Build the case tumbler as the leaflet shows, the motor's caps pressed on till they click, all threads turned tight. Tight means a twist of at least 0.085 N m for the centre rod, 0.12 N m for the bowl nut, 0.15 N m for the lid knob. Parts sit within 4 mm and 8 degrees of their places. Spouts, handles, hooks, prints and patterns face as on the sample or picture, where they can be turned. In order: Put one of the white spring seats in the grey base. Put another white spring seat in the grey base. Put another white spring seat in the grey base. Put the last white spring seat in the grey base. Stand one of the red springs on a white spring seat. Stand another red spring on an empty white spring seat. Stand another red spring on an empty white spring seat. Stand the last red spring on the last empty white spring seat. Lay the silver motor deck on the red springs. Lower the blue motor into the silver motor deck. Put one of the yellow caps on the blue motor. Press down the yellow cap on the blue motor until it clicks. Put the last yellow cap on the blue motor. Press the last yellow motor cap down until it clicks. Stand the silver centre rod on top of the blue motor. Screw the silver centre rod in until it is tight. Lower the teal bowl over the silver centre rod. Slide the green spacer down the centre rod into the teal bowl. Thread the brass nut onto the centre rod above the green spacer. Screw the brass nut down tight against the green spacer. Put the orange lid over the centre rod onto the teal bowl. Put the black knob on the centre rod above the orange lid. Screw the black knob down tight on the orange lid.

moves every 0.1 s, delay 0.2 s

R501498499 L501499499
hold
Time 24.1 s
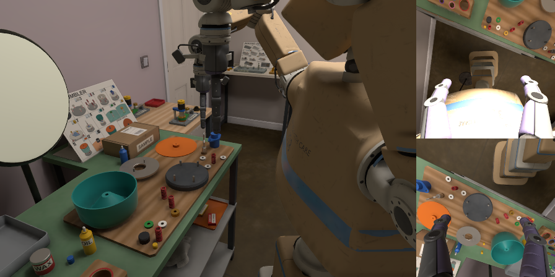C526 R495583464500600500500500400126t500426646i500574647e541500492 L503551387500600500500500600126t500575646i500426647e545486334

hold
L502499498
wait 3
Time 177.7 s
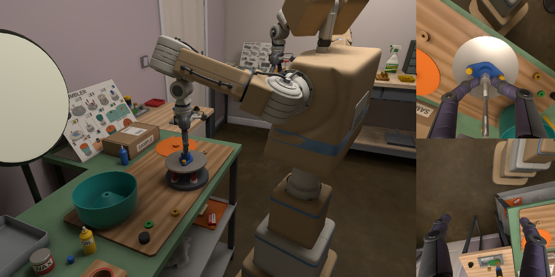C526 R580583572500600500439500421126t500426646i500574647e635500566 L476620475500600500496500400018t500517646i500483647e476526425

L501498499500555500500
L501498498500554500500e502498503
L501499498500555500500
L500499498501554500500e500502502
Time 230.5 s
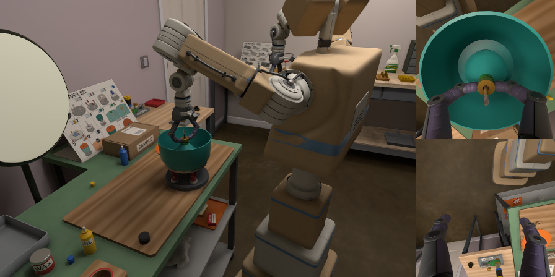C526 R580583572500600500438500421126t500426646i500574647e634500566 L476613475500600500410500456024t500521630i500481630e480518425

L500499499500552500500e500501502
L500499499500553500500
L500499499500553500500e499502500
L500499499500552500500
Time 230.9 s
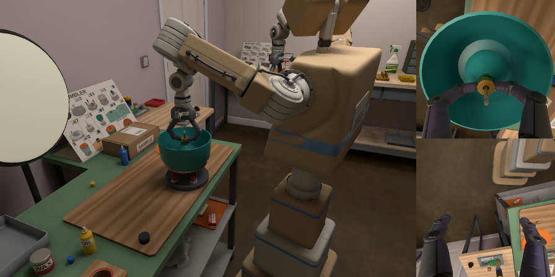C526 R580583572500600500439500421126t500426646i500574647e634499566 L476613475500600500406500533024t500521630i500481630e480518426

L500499499500552500500
L501499499500553500500e500501501
L501499499501554500500
L500499498500552500500e498503500
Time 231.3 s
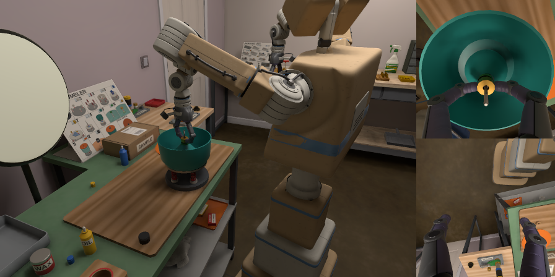C526 R580583572500600500439500421126t500426646i500574647e634499566 L476613475500600500457500590024t500521630i500481630e480518426

L501499499500553500500
L501499499500552500500e499502501
L501499499500552500500
L501499499500553500500e500502502
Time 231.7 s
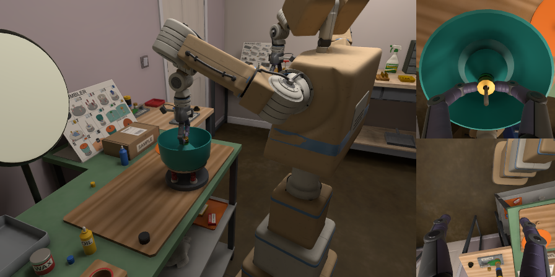C526 R580583572500600500439500421126t500426646i500574647e634499566 L476613475500600500534500594024t500521630i500481630e480518425

L501499498500552500500
L501499498500552500500
L500499498500553500500
L500499498500549500500
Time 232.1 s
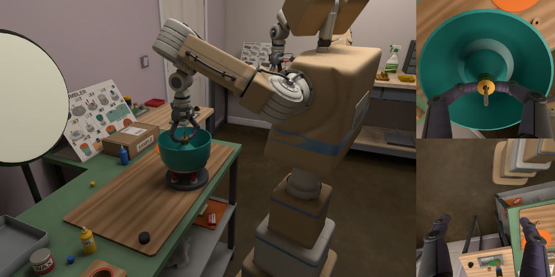C526 R580583572500600500439500421126t500426646i500574647e634499566 L476613475500600500591500542024t500521630i500481630e480517426

L500499498501530500500
hold
L500499498500501500500
hold
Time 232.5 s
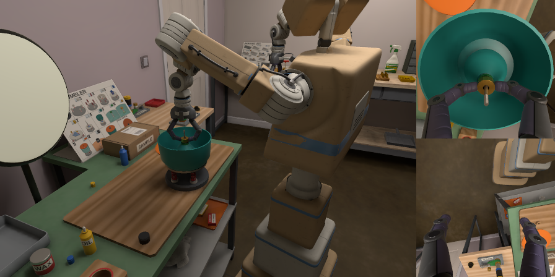C526 R580583572500600500439500421126t500426646i500574647e634499566 L476613475500600500599500487024t500521630i500481630e481515426

Lt500497498i500506497
Lt500499499i500502499
Lt500501500i500499500
L501499498500501500500t500503500i500497500
L501499498500497500500t500503500i500497500
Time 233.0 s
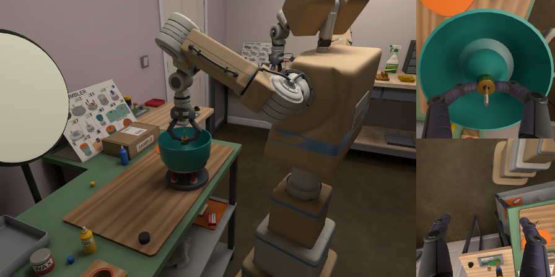C526 R580583572500600500439500421126t500426646i500574647e634499566 L476613475500600500599500487026t500522630i500480631e482515426

L501499499500478500500
L500499499501458500500
L500499499501448500500i500499500
L500499499500446500500t500499500i500499500
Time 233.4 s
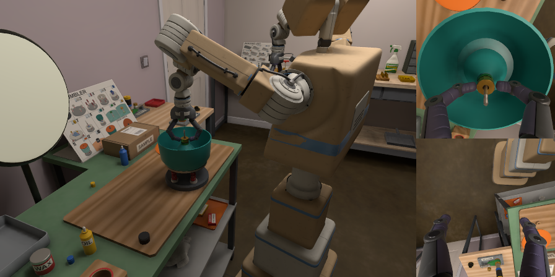C526 R580583572500600500439500421126t500426646i500574647e634499566 L476613475500600500598500518031t500525630i500477631e480517426

L501499499500446500500
L501499499500447500500
L501498498500447500500
L501499498500446500500
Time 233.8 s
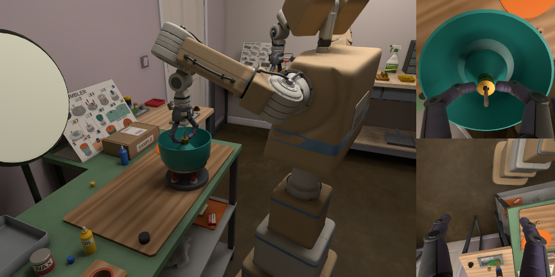C526 R580583572500600500439500421126t500426646i500574647e634499566 L476613475500600500555500583031t500524630i500477631e478521425

L500499499500446500500
L501499499500446500500
L501499499500447500500e501501503
L501499499500446500500
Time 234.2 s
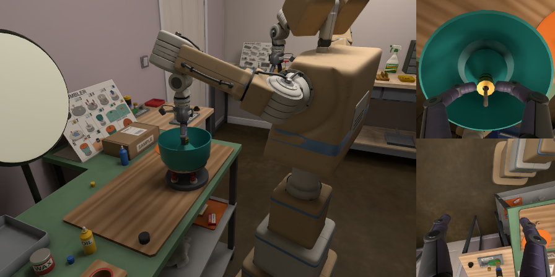C526 R580583572500600500439500421126t500426646i500574647e634499566 L476613475500600500478500598031t500524630i500476631e476525424

L501498499500447500500e501499502
L501499498500447500500e502497503
L500499498500447500500
L500499499500446500500e500502502
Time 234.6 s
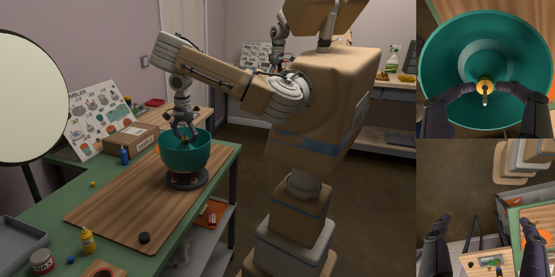C526 R580583572500600500439500421126t500426646i500574647e634499566 L476613475500600500414500552031t500524630i500476631e477524424

L501499499500446500500e501500503
L501499499500446500500
L501499498500447500500e501500503
L500499498500447500500
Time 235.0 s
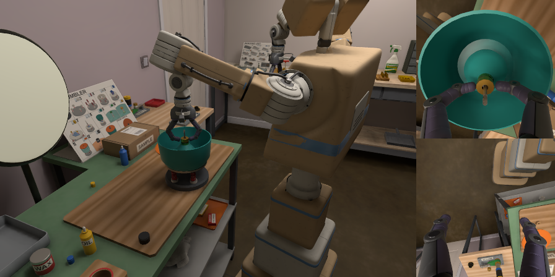C526 R580583572500600500439500421126t500426646i500574647e634499566 L476613475500600500404500473031t500524630i500476631e476525424

L501498499501447500500e500500500
L501499499501446500500e501499501
L500499498500446500500
L500499499500447500500e501500503
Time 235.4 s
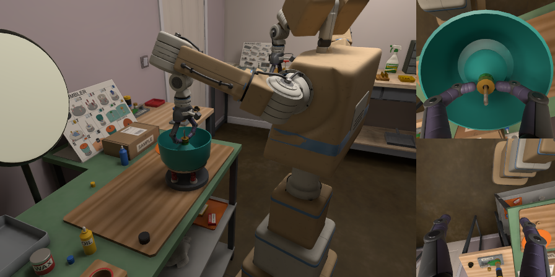C526 R580583572500600500439500421126t500426646i500574647e634499566 L476613475500600500452500412031t500524630i500476631e477524424

L501499499500447500500
L501499499500451500500t500495500i500505500e500501501
L500499498501470500500
L501499498501490500500t500501500i500505500
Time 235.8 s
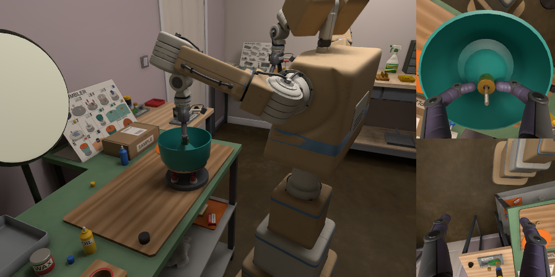C526 R580583572500600500439500421126t500426646i500574647e634500566 L476613475500600500529500404030t500524630i500477631e476525425

L501499499t500501500i500501500
Lt500499499i500504498
Lt500496498i500507496
L501499498500504500500t500495498i500508496
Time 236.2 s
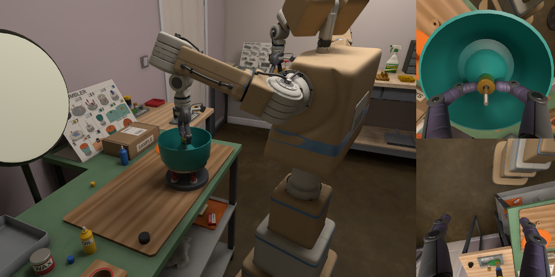C526 R580583572500600500439500421126t500426646i500574647e634500566 L476613475500600500537500407027t500523630i500480631e476525424

L501499498500523500500
L501498498500544500500t500495498i500508497e504492504
L501498498500552500500
L500499498500553500500
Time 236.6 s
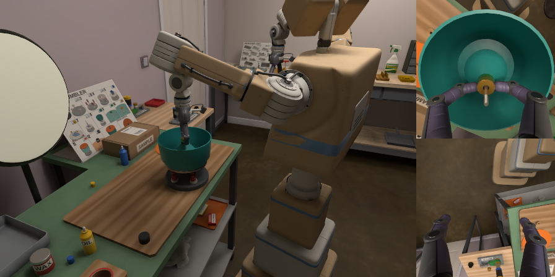C526 R580583572500600500439500421126t500426646i500574647e635499566 L476613475500600500504500400024t500522630i500481630e477523424

L500499498500554500500
L500498498500555501500e506491504
L500498498500553501500
L500499498500555500500
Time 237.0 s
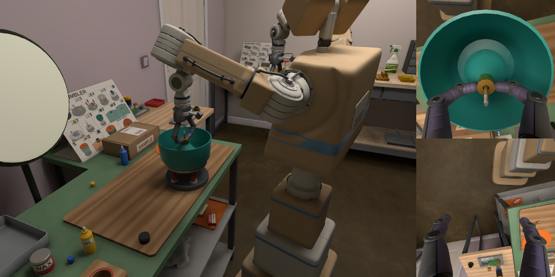C526 R580583572500600500439500421126t500426646i500574647e634499566 L476613475500600500431500428024t500521630i500481630e479520425

L500499498500554500500e501499502
L500498498500554500500e499502501
L500499498500555500500
L500499499500555500500e501500502
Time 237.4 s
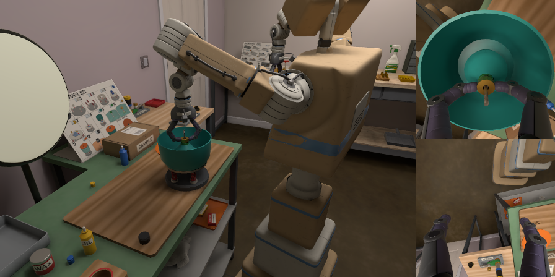C526 R580583572500600500439500421126t500426646i500574647e634499566 L476613475500600500400500501024t500521630i500480630e479518425

L500499499500554500500e500502501
L500499498500555500500
L500499498500555500500e499502501
L500499499500553500500
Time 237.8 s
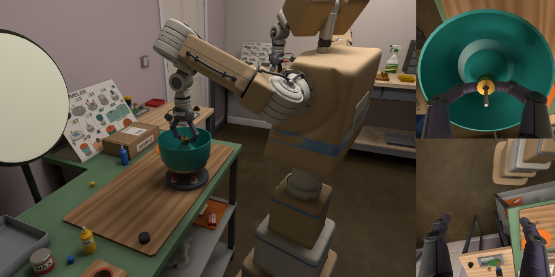C526 R580583572500600500439500421126t500426646i500574647e634500566 L476613475500600500433500574024t500521630i500480630e480518426

L500499499500554500500e499502501
L501499499500554500500
L500499499501555500500e499502500
L500498499501555500500
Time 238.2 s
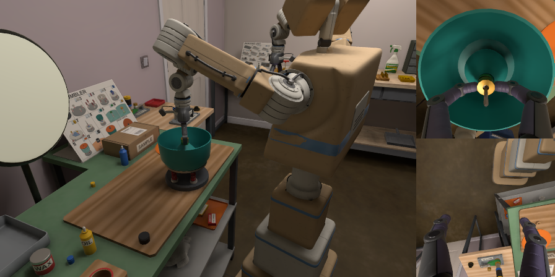C526 R580583572500600500439500421126t500426646i500574647e634499566 L476613475500600499508501600024t500521629i500480630e480518426

L500499499500554500500e500501501
L501499499500554500500
L501499499500554500500
L501499499500555500500
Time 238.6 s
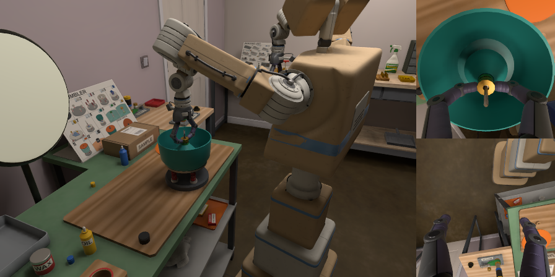C526 R580583572500600500439500421126t500426646i500574647e634499566 L476613475500600500578500563024t500521630i500481630e480518426

L501499499500554500500
L500498498500550500500
L500498498500531500500
hold
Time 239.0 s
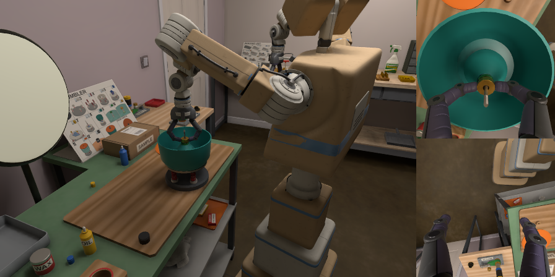C526 R580583572500600500439500421126t500426646i500574647e634499566 L476613475500600500599500487024t500521630i500481630e482514427

L501499498500502500500
hold
hold
Lt500496499i500506498
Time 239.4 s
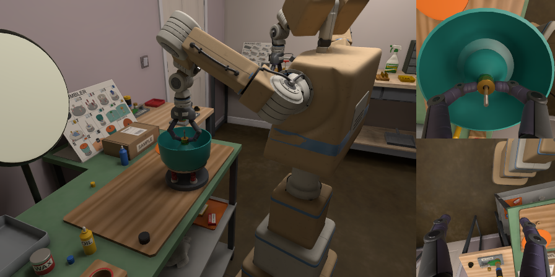C526 R580583572500600500439500421126t500426646i500574647e634499566 L476613475500600500598500478024t500521630i500480630e482514427

Lt500499499i500502499
Lt500501500i500499500
L500499499500496500500t500503500i500497500
L500499499500477500500t500503500
L501499499501457500500
L501499498501447500500i500498500
L500499498500446500500
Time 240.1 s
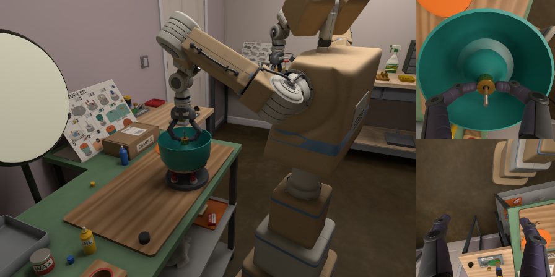C526 R580583572500600500439500421126t500426646i500574647e634499566 L476613475500600500600500501030t500524630i500478631e481516426

L500499499500446500500
L501499499500445500500
L501499499500444500500
L501499499500446500500
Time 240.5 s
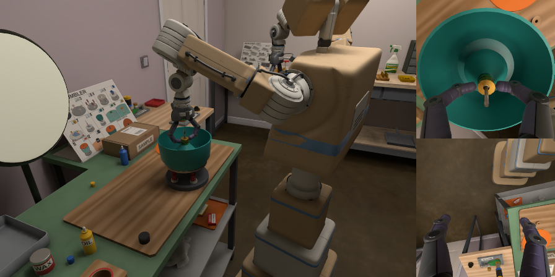C526 R580583572500600500439500421126t500426646i500574647e634499566 L476613475500600500568500574032t500525630i500476631e478520425

L501499499500446500500
L500499499500445500500
L500499498500445500500e498506501
L501499498500446500500e500502502
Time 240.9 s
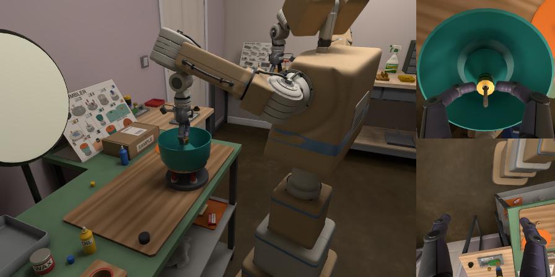C526 R580583572500600500439500421126t500426646i500574647e634499566 L476613475500600500492500600032t500525630i500476631e476524424

L501499499500446500500e501500502
L501499499500445500500
L501499499500445500500e501499503
L501499499500446500500
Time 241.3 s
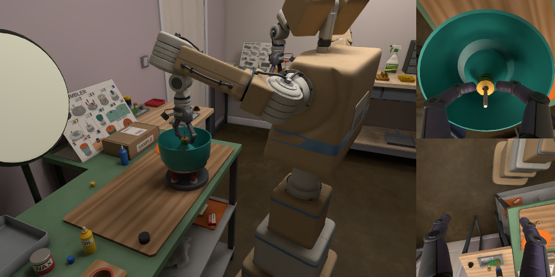C526 R580583572500600500439500421126t500426646i500574647e634500566 L476613475500600500421500562032t500525630i500476631e476525424

L501498499500445500500e501500502
L500499498500445500500e501500502
L500499498500444500500
L501499499500445500500e501499502
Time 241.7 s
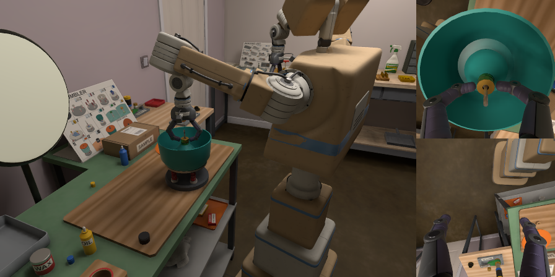C526 R580583572500600500438500421126t500426646i500574647e634500566 L476613475500600500401500485032t500525630i500476631e477524424

L501499499500445500500
L501498499500446500500e501499502
L500499498500445500500
L500499498500446500500e500501501
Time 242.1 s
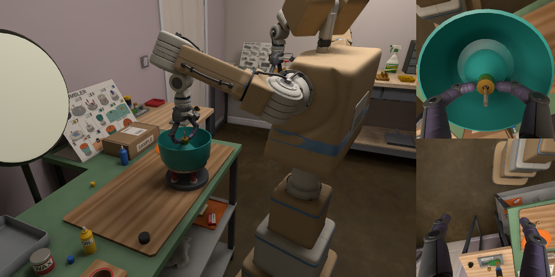C526 R580583572500600500439500421126t500426646i500574647e634499566 L476613475500600500444500417032t500525630i500476631e477524425

L501499499501445500500e501499501
L501498499501445500500
L501499498500446500500e499504502
L500500498500449500500t500494500i500505500e501499503
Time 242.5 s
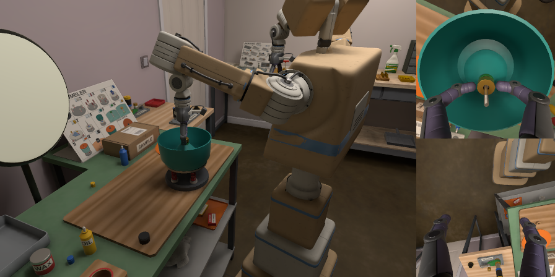C526 R580583572500600500439500421126t500426646i500574647e634500566 L476613475500600500523500403032t500525630i500476631e476525424

L500499499500468500500
L501498499500489500500i500505500
Lt500501500i500501500
L500499499t500499499i500504498
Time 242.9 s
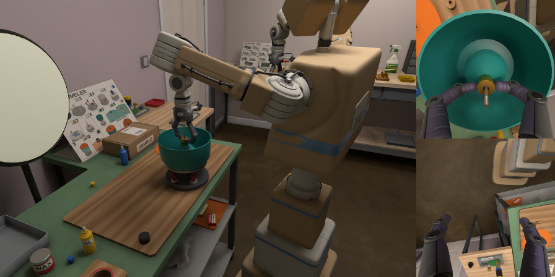C526 R580583572500600500439500421126t500426646i500574647e634499566 L476613475500600500573500432026t500522630i500479631e476525425

Lt500498498i500506497
L501499499500501500500i500505497
Lt500496499i500505498
L501499498500504500500t500496499
L501499498500523500500
